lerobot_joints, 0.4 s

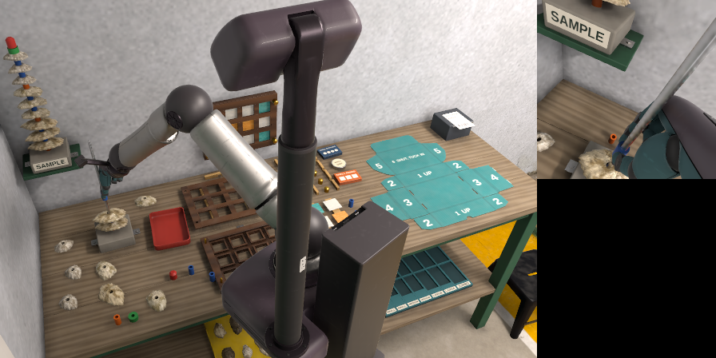R joints -18 51 -3 81 -41 10 82, 708 178 194, 11 29 -95, 94 -35 0, 2, tips 16 34 124, 16 59 126, 7 45 62, -10 43 56, -22 42 50. Torso joints 810. Base. Camera -425 540 1152, 57 -52 -64, -67 -74 1
{"j1.pos": -17.8, "j2.pos": 51.4, "j3.pos": -3.4, "j4.pos": 81.1, "j5.pos": -41.3, "j6.pos": 10.5, "j7.pos": 81.5, "grip.pos": 3, "thumb_x.pos": 15.9, "thumb_y.pos": 34.3, "thumb_z.pos": 123.9, "index_x.pos": 15.6, "index_y.pos": 58.8, "index_z.pos": 125.7, "middle_x.pos": 6.7, "middle_y.pos": 44.8, "middle_z.pos": 62.3, "ring_x.pos": -9.9, "ring_y.pos": 43.1, "ring_z.pos": 55.6, "little_x.pos": -21.9, "little_y.pos": 41.9, "little_z.pos": 50.4, "t1.pos": 810.4, "forward.pos": 0.0, "left.pos": 0.0, "turn_left.pos": 0.0}

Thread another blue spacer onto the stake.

{"j1.pos": -23.3, "j2.pos": 58.8, "j3.pos": -11.9, "j4.pos": 80.1, "j5.pos": -40.0, "j6.pos": 3.3, "j7.pos": 86.4, "grip.pos": 0, "thumb_x.pos": 16.9, "thumb_y.pos": 47.3, "thumb_z.pos": 119.9, "index_x.pos": 17.8, "index_y.pos": 45.2, "index_z.pos": 121.2, "middle_x.pos": 6.6, "middle_y.pos": 45.1, "middle_z.pos": 63.2, "ring_x.pos": -10.2, "ring_y.pos": 42.5, "ring_z.pos": 55.8, "little_x.pos": -21.5, "little_y.pos": 41.9, "little_z.pos": 50.3, "t1.pos": 810.5, "forward.pos": 0.0, "left.pos": 0.0, "turn_left.pos": 0.0}
